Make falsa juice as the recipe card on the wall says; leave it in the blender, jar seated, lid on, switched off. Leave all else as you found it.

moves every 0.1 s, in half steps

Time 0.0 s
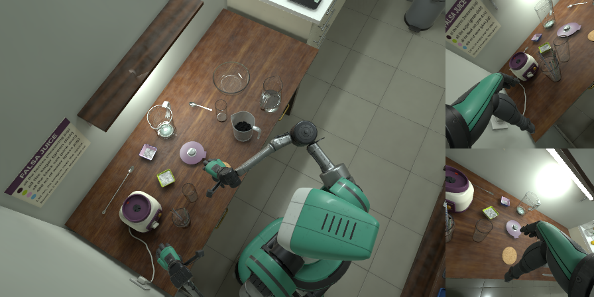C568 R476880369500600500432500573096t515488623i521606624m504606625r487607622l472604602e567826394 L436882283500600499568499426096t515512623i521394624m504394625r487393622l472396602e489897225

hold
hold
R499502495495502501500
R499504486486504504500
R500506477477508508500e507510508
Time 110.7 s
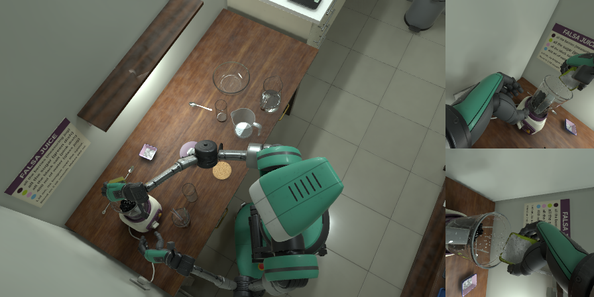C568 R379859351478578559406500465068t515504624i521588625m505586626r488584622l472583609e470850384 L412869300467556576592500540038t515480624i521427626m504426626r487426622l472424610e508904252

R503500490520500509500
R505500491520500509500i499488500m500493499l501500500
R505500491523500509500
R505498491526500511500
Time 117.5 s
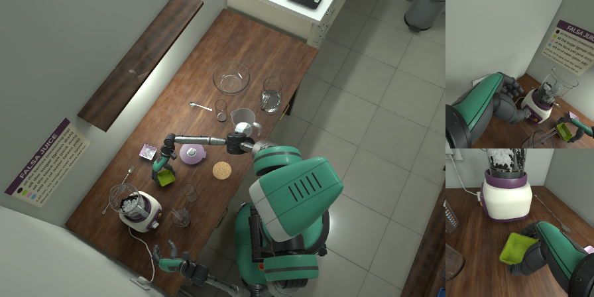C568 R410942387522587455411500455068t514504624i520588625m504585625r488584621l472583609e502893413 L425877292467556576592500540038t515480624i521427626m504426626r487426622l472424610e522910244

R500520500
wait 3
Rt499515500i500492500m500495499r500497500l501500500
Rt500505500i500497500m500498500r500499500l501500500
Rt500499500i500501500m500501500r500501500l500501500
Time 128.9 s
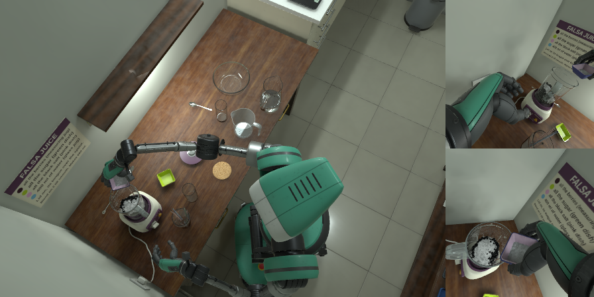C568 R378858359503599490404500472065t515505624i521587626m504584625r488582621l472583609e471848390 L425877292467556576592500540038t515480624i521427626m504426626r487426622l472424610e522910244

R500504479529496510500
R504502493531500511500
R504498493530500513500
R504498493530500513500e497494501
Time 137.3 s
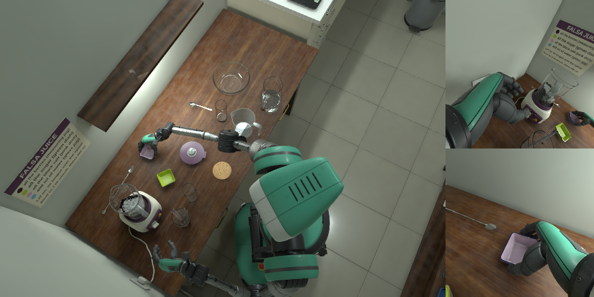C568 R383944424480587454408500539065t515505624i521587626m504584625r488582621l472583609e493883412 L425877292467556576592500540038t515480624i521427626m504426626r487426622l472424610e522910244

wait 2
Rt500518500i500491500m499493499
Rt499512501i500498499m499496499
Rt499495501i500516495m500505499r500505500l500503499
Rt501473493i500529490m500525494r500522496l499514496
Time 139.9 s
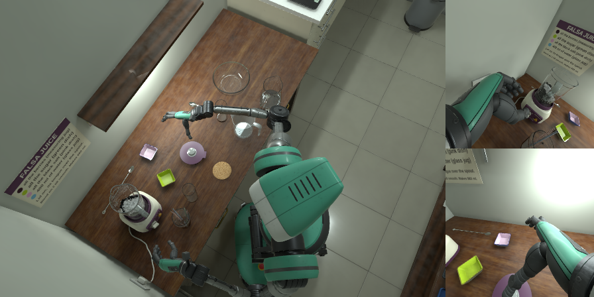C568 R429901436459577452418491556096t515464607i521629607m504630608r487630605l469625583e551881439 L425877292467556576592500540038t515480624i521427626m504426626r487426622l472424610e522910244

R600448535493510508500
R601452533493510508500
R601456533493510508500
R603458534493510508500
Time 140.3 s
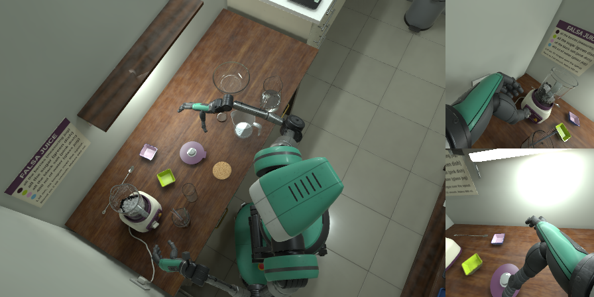C568 R447892441451573452422489562096t515464607i521629607m504630608r487630605l469625583e568888430 L425877292467556576592500540038t515480624i521427626m504426626r487426622l472424610e522910244

R604460532493510508500
R606462533493512508500e568514442
R606464533492512509500e563510439
R607468534492510509500
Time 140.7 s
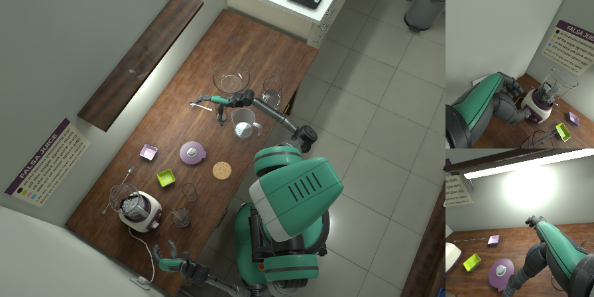C568 R470883448442567454429487569096t515464607i521629607m504630608r487630605l469625583e582891418 L425877292467556576592500540038t515480624i521427626m504426626r487426622l472424610e522910244

R607470534494510510500
R608474537494512510500
R608476537492512509500
R611480536492512509500
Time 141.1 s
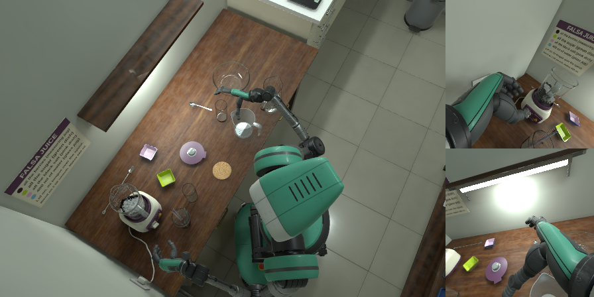C568 R489878454435562456435485575096t515464607i521629607m504630608r487630605l469625583e590894405 L425877292467556576592500540038t515480624i521427626m504426626r487426622l472424610e522910244

R611484536492512509500
R611486536492512509500
R611490539492512509500
R611492539493512512500
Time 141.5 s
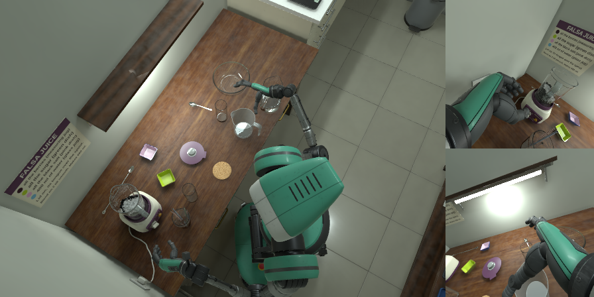C568 R514875462427555460444485581096t515464607i521629607m504630608r487630604l469625583e594895395 L425877292467556576592500540038t515480624i521427626m504426626r487426622l472424610e522910244

R611498539493514512500
R610502538491514511500
R608506537492514509500
R608508537491514511500
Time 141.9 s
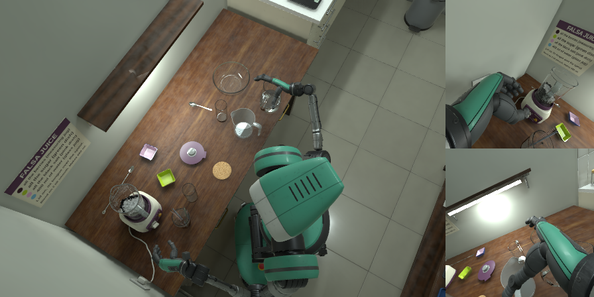C568 R533875468420548464452485586096t515464607i521629607m504630608r487630604l469625583e595895390 L425877292467556576592500540038t515480624i521427626m504426626r487426622l472424610e522910244

R607514539491516511500
R604520539491516511500
R602528540493516512500
R596536542492516514500
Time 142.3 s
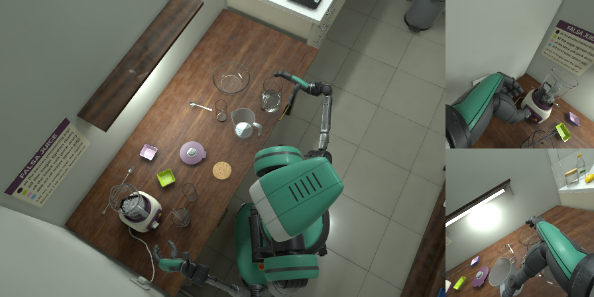C568 R557879477412537472465487593096t515464607i521629607m504630608r487630604l469625583e596893390 L425877292467556576592500540038t515480624i521427626m504426626r487426622l472424610e522910244

R592546541489518515500
R586554543489520515500
R577566542489522515500
R566578542489522515500
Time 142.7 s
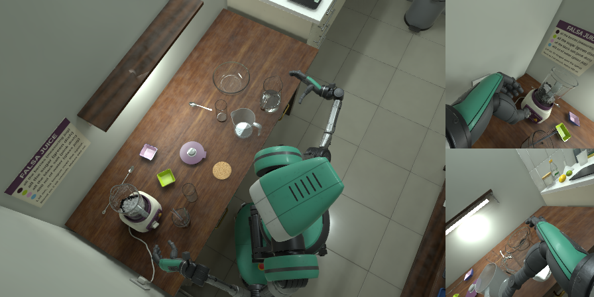C568 R574891486405525482480491597096t515464607i521629607m504630608r487630604l469625583e596893393 L425877292467556576592500540038t515480624i521427626m504426626r487426622l472424610e522910244

R546592540488522516500
R527600537488522516500
R505600531489522515500
R492594526491518511500
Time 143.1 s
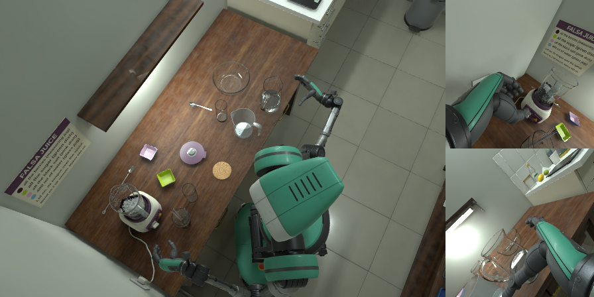C568 R579910494401512496495497600096t515464607i521629607m504630608r487630604l469625583e590896398 L425877292467556576592500540038t515480624i521427626m504426626r487426622l472424610e522910244

R486578517492514509500
R484556512494510506500
R488530505496506502500
R495510501
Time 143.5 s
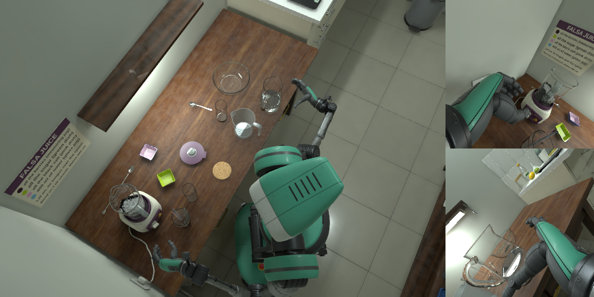C568 R576920497400508501501500600096t515464607i521629607m504630608r487630604l469625583e586899400 L425877292467556576592500540038t515480624i521427626m504426626r487426622l472424610e522910244

R500502500
hold
hold
R476504502500498500500
R449510505500494500500
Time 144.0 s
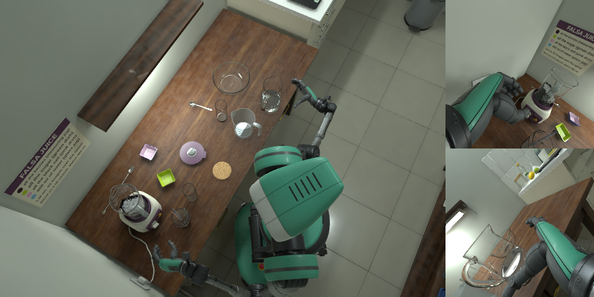C568 R576920497400508501501500600096t515464607i521629607m504630608r487630604l469625583e585900400 L425877292467556576592500540038t515480624i521427626m504426626r487426622l472424610e522910244

R424514504500492500500
R415512504500494500500
R418510501500496500500
R429506498
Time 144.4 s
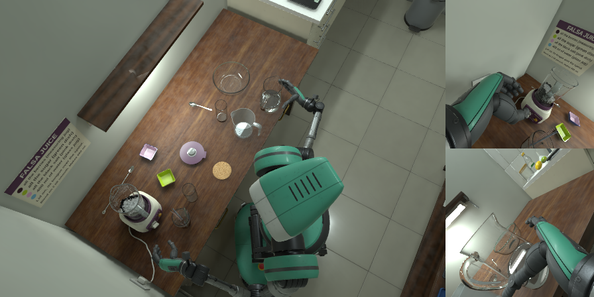C568 R559923498400508496496500600096t515464607i521629607m504630608r487630604l469625583e579905398 L425877292467556576592500540038t515480624i521427626m504426626r487426622l472424610e522910244

R442504497
R455502497
R476500498
R492502498
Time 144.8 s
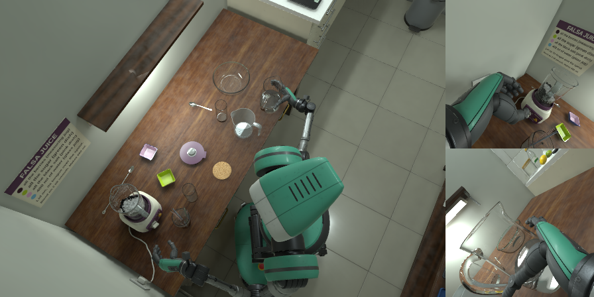C568 R550924497400508496496500600096t515464607i521629607m504630608r487630604l469625583e576908395 L425877292467556576592500540038t515480624i521427626m504426626r487426622l472424610e522910244

Rt500500499
hold
Ri500498502m500497502r500498502l501498503
R506498501i500495504m500495504r500495504l501496505
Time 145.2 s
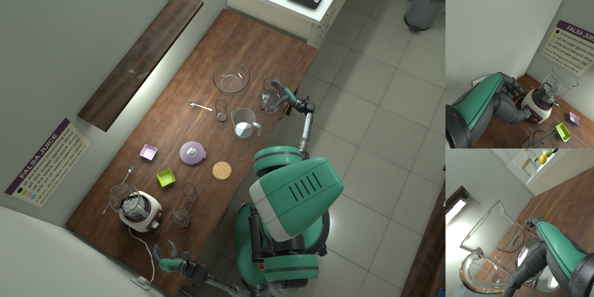C568 R550924497400508496496500600096t515463605i521628608m504629609r487629606l470624585e576908395 L425877292467556576592500540038t515480624i521427626m504426626r487426622l472424610e522910244

R512498503t500500501i500495504m500495504
R511500502i500495504m500496504r500496504l502496505
Ri500496504m500496504r500496504l502495505
Ri500496503m500495504r500496504
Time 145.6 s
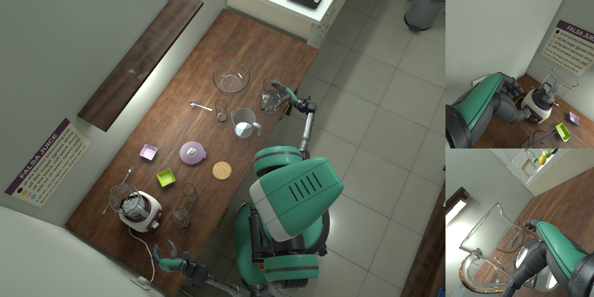C568 R551924497400508496496500600096t515464607i521623613m504624614r487624610l471619591e576907396 L425877292467556576592500540038t515480624i521427626m504426626r487426622l472424610e522910244

Ri500495504m500495504r500495504l500496504
Ri500495504m500495504r500494504l500496504
Ri500496504m500495504r500494504l500496504
Ri500494504m500494504r500494504l500495504
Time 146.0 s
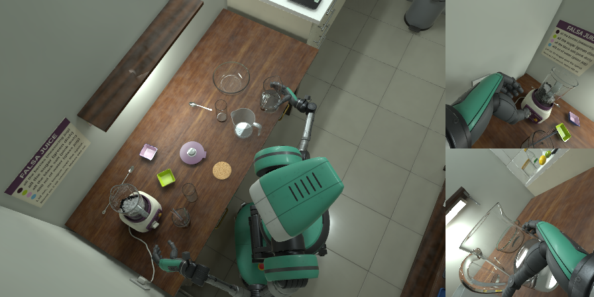C568 R551924497400508496496500600096t515464607i521617618m504617620r488617616l472613596e576907396 L425877292467556576592500540038t515480624i521427626m504426626r487426622l472424610e522910244

Ri500492504m500494503r500495503l500495504
Ri500492504m500494503r500495503l500496503
Ri500494503m500495503r500495503l500496503
Ri500496503m500495503r500495503l500493504
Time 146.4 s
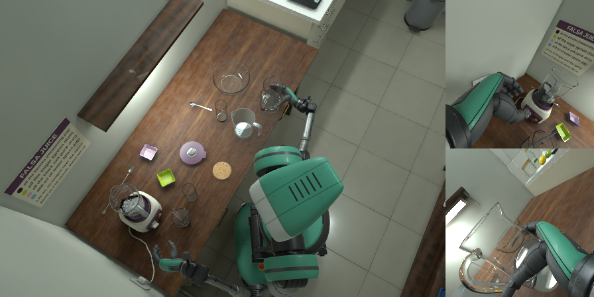C568 R551924497400508496496500600096t515464607i521609623m504610623r488611619l472608600e576907396 L425877292467556576592500540038t515480624i521427626m504426626r487426622l472424610e522910244

Ri500496502m500495502r500495502
Ri500496502m500494501r500494501
Ri500501500m500495500l500503498
Rm499500500r500501500
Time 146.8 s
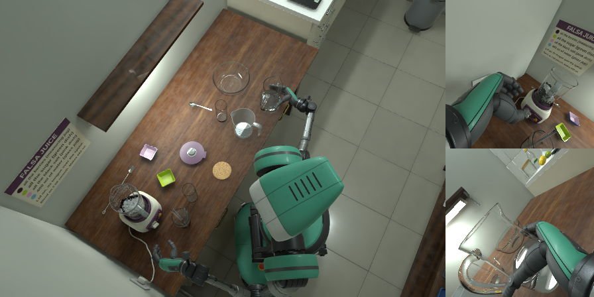C568 R551924498400508496496500600096t515463606i521607624m504604625r488606621l472603602e576907396 L425877292467556576592500540038t515480624i521427626m504426626r487426622l472424610e522910244

Rt500511507i500491503m500496501r500496501
Rt500527515i499478505m500489501r500493502l501500500
Rt502545518i499465505m500481501r500490502l500498501
Rt503551513i499463503m500479500r500489502
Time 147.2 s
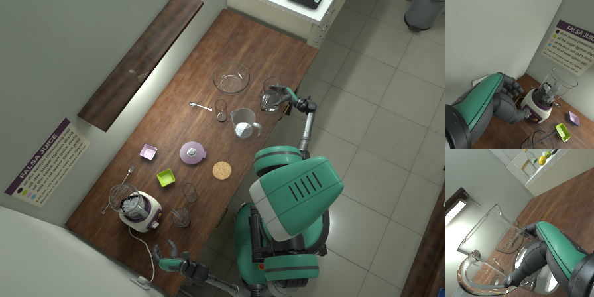C568 R551924498400508497497500600096t515480619i521600626m504600626r488603622l472605601e576907396 L425877292467556576592500540038t515480624i521427626m504426626r487426622l472424610e522910244

R499498497t504550507i499462500m500470496r500489502
R498498499t503559503i499458495r500489501
Rt503561502
hold
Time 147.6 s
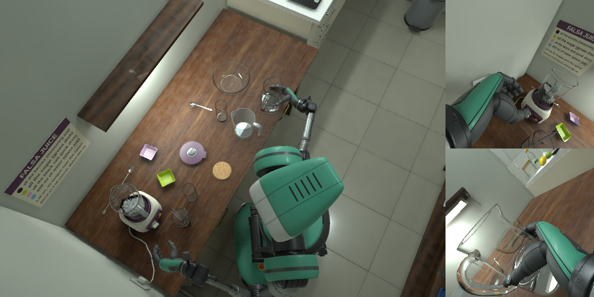C568 R551924497400508496496499600096t516480620i521596626m504599626r487601622l472604602e576907396 L425877292467556576592500540038t515480624i521427626m504426626r487426622l472424610e522910244

Rt501559501m500471496r501488501
hold
Rt500558501
Rt499557502
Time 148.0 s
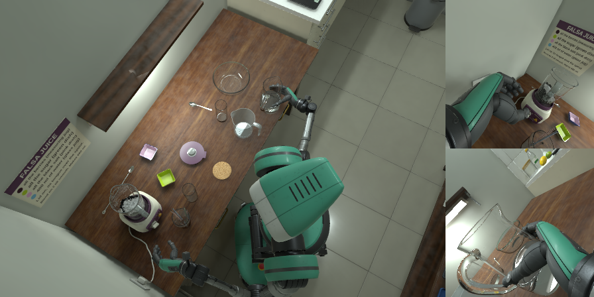C568 R551924497400508496496499600096t517480620i521597625m504599625r487601622l472604602e576907396 L425877292467556576592500540038t515480624i521427626m504426626r487426622l472424610e522910244

hold
R500500504
hold
R500496504i499457497m501468497r501486502
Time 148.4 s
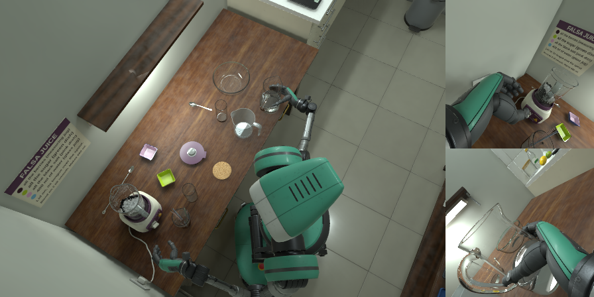C568 R551924497400508496496499600096t518481620i521598625m503600625r487602622l472604602e576907396 L425877292467556576592500540038t515480624i521427626m504426626r487426622l472424610e522910244

R500486504
R500474504
R500458504t498555501i500455496r502485502e517494491
R500446500
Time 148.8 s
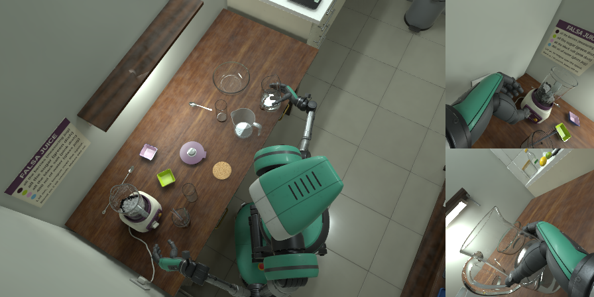C568 R551920498400509496496500600096t511482620i520599625m502602626r487604621l472604602e578907395 L425877293467556576592500540038t515480624i521427626m504426626r487426622l472424610e522910244

R499444497
R502448497
R501466498
hold
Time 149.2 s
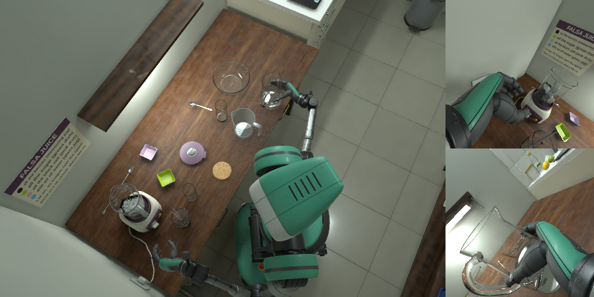C568 R551913498400509496496500600096t510482620i520599625m503602626r487604621l472604602e580906394 L425877293467556576592500540038t515480624i521427626m504426626r487426622l472424610e522910244

Rt506555501i500456496r501483503
hold
hold
hold
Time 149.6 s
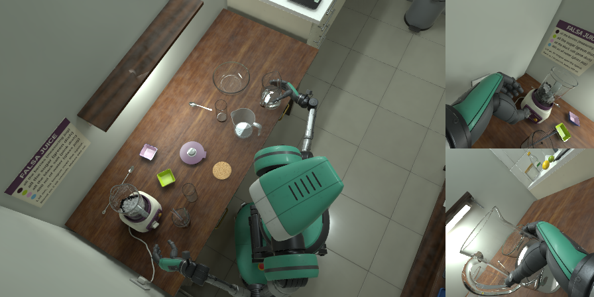C568 R551913498400509496496500600096t511482620i521599625m503602626r486604622l472604602e580906394 L425877293467556576592500540038t515480624i521427626m504426626r487426622l472424610e522910244

R500490496
R500488496
Rt507556502r501484503
R502492497
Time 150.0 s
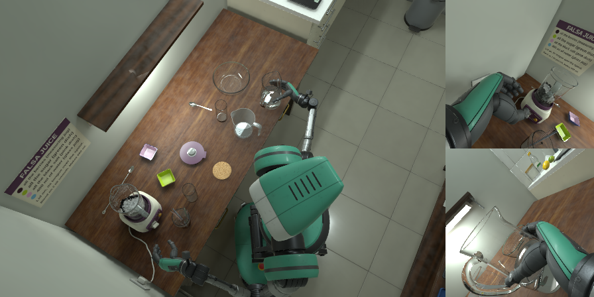C568 R551912498400509496496500600096t512482620i521599625m503602626r486604622l472604602e580906393 L425877293467556576592500540038t515480624i521427626m504426626r487426622l472424610e522910244

hold
hold
R499478497500494500500
R499462497499488502500
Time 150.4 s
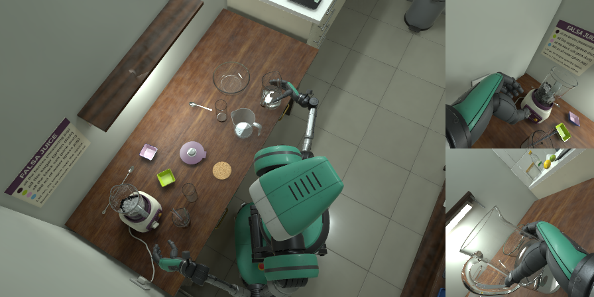C568 R551912498401509495495500600096t512482620i521599625m503602626r486604622l472604602e580906394 L425877293467556576592500540038t515480624i521427626m504426626r487426622l472424610e522910244

R499446497499482502500
R498440496499478502500
R494430494499474502500
R488424489499472502500
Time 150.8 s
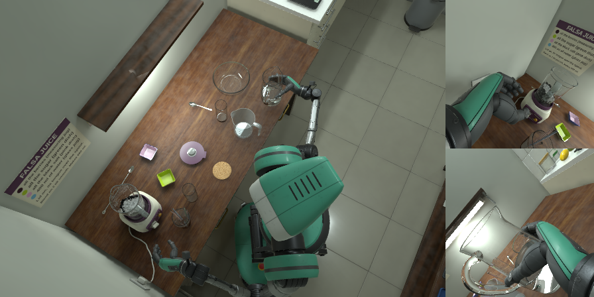C568 R550899496403508477477500597096t513482621i521599625m503602626r486604622l472604602e584901400 L425877293467556576592500540038t515480624i521427626m504426626r487426622l472424610e522910244

R484422484499470502500
R479422481499468502500
R475424476499466502500
R470428471499466502500
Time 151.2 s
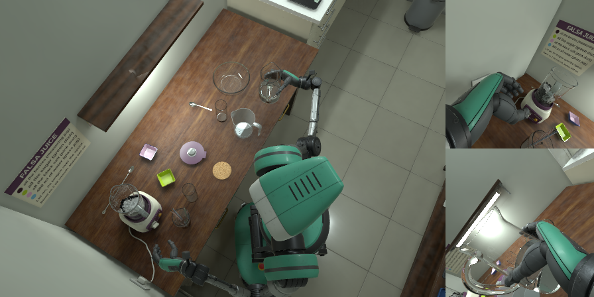C568 R546887492409508458458500591096t513482621i521599625m503602626r486604622l472604602e587895408 L425877293467556576592500540038t515480624i521427626m504426626r487426622l472424610e522910244

R464432466499466502500
R459436463500466500500
R455440458499466502500
R453442454499466502500
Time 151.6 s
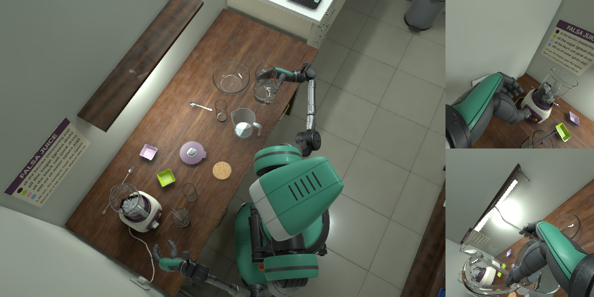C568 R537874483424508435435500576096t513482621i521599625m503602626r486604622l472604602e586891413 L425877293467556576592500540038t515480624i521427626m504426626r487426622l472424610e522910244

R447446451497466501500
R443450446497468501500
R439454442497468501500
R436456438499466502500e488498514
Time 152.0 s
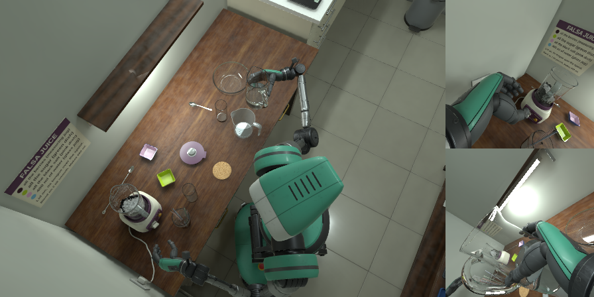C568 R526865472441507419419501559096t513482621i521599625m502602626r486604622l472604602e584890416 L425877293467556576592500540038t515480624i521427626m504426626r487426622l472424610e522910244

R435460437499466502500
R436464435500468500500
R434468434498470499500
R432470433498472499500
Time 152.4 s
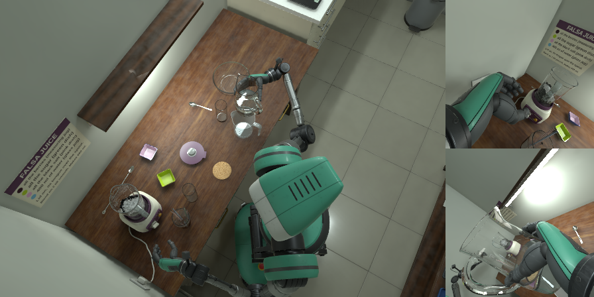C568 R512859458462507408408501538096t513482621i521599625m502602626r486604622l472604602e580891420 L425877293467556576592500540038t515480624i521427626m504426626r487426622l472424610e522910244

R431474432497472501500
R431476432497472501500
R432480431497472501500e477498517
R432482431498474499500
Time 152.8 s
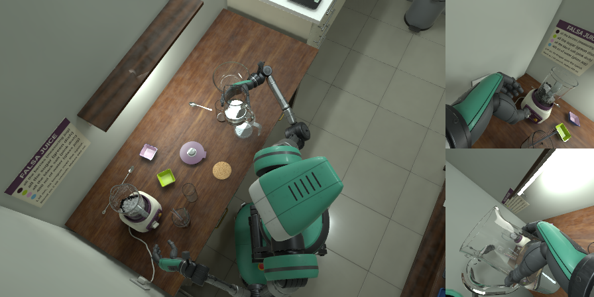C568 R499856444481506402402501519096t513482621i521599625m502602626r486604622l472604602e575891423 L425877293467556576592500540038t515480624i521427626m504426626r487426622l472424610e522910244

R432484431500476500500
R432484431498476499500
R432488431498476496500
R431490428496476495500
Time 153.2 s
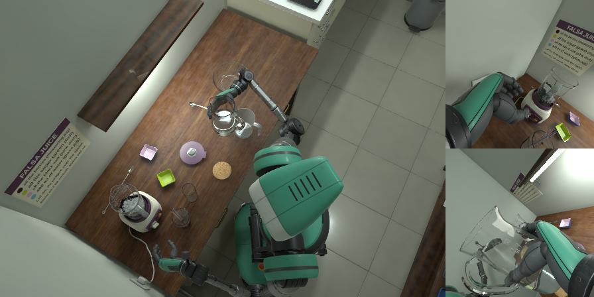C568 R485854430500506400400502500096t513482621i521599625m502602626r486604622l472604602e568891427 L425877293467556576592500540038t515480624i521427626m504426626r487426622l472424610e522910244

R431492428495478493500e466484527
R433492429494478487500
R433494429493478484500
R433496429493480484500
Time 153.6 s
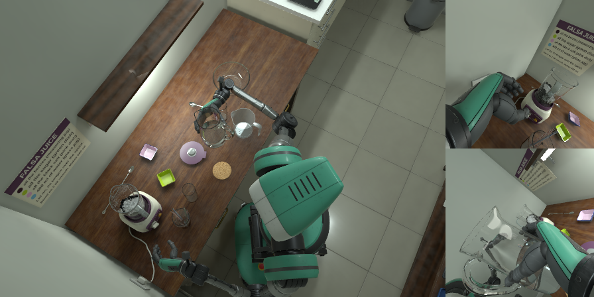C568 R473854417515502401402509485096t513482621i521599625m502602626r486604622l472604602e560887433 L425877293467556576592500540038t515480624i521427626m504426626r487426622l472424610e522910244

R431498428492480482500
R432500426493480480500e445458535
R434502427494480478500e436462528
R435502425497480477500e421482512
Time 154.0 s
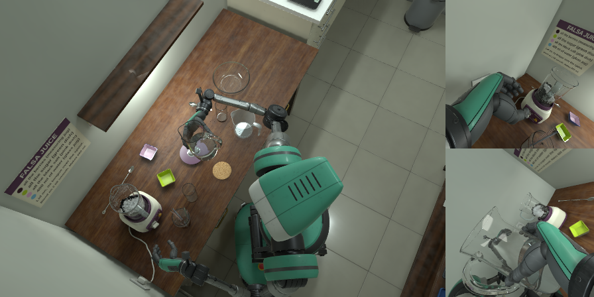C568 R458855401533493406408522467096t512482621i521599625m502602626r486604622l472604602e548880440 L425877292467556576592500540038t515480624i521427626m504426626r487426622l472424610e522910244

R434500427497480477500e410500496
R433504424498480476500e407500490
R434504423497482473500e408492488
R435504421500482472500
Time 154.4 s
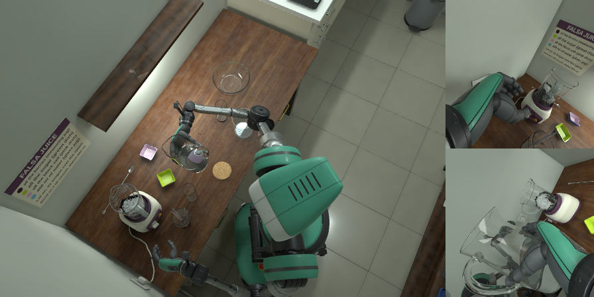C568 R445857386545485412419535453096t512482621i521599625m503602626r486605622l472604602e529879439 L425877292467556576592500540038t515480624i521427626m504426626r487426622l472424610e522910244

R438504423501482470500
R440504424501482470500t507556501i498455496r502484503
R443506423501484470500
R445506422504486470500
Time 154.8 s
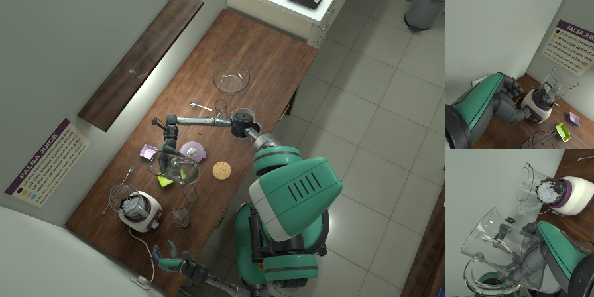C568 R434859374551476417432548444096t511483621i520599625m502602626r487605622l472604602e509880430 L425877292467556576592500540038t515480624i521427626m504426626r487426622l472424610e522910244

R447506423505486468500
R452506426505490468500
R458508432506494469500r501485503
R465508441506498469500i500453496m503464496r501483503l500503499
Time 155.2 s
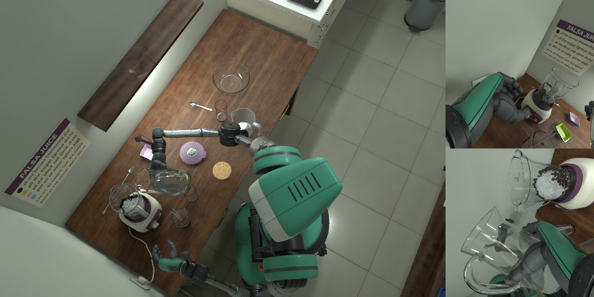C568 R422862358551467421450564441096t513484621i519600624m502603625r487605622l472605601e495880419 L425877292467556576592500540038t515480624i521427626m504426626r487426622l472424610e522910244

R472504452506500473500
R479502460504502477500t506555500i500454497m503465497r500485503l500499501
R486498469504502481500l500495503
R491498476504500486500i500453496m503464497r500484503l501499501
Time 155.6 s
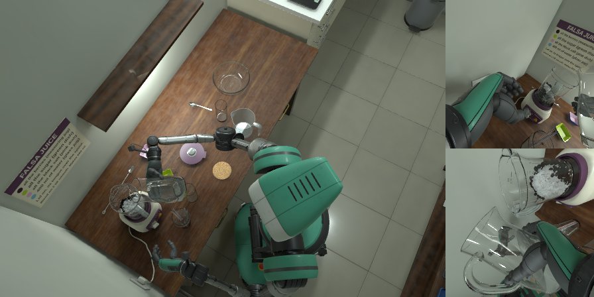C568 R418864351546462420459571443096t513484621i520600624m502603625r487605622l471606601e490879413 L425877292467556576592500540038t515480624i521427626m504426626r487426622l472424610e522910244

R496494486502500492500
R501494494
Rl499499501
R504492500500500496500
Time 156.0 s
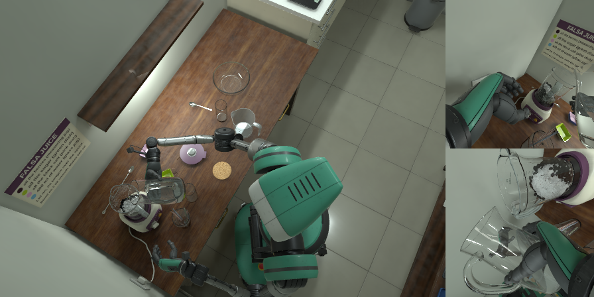C568 R416864350545461420461572443096t514484621i520600624m502602625r487605622l472606601e489878412 L425877292467556576592500540038t515480624i521427626m504426626r487426622l472424610e522910244

hold
hold
R504492498500500496500
hold
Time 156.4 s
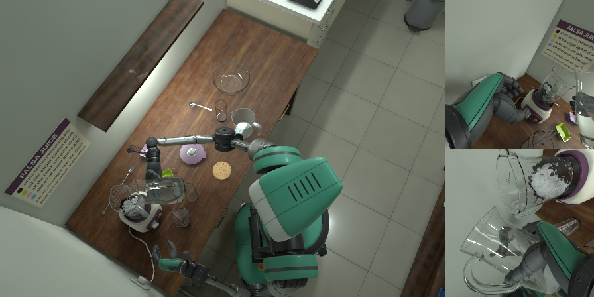C568 R416864350545461420462573443096t514484621i520600624m502603625r487605622l471606601e489878412 L425877292467556576592500540038t515480624i521427626m504426626r487426622l472424610e522910244

hold
Rl499498501
R504492498502500497500
R503494499502502492500
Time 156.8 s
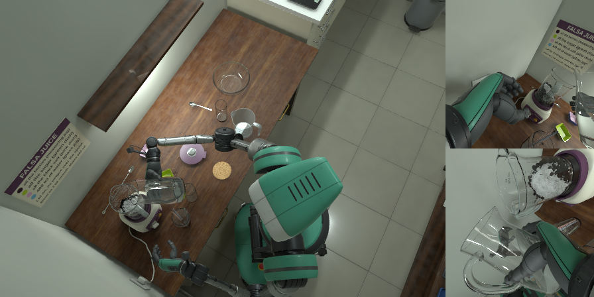C568 R416864350545461419462573443096t514484621i520600624m502603625r487605622l471605602e489878412 L425877292467556576592500540038t515480624i521427626m504426626r487426622l472424610e522910244

R504494500504502486500m503464496l500501499
R506494501504502481500
R506490501503502479500
R506488501503502479500t505555500i499454497m503466497r499485503l501499501
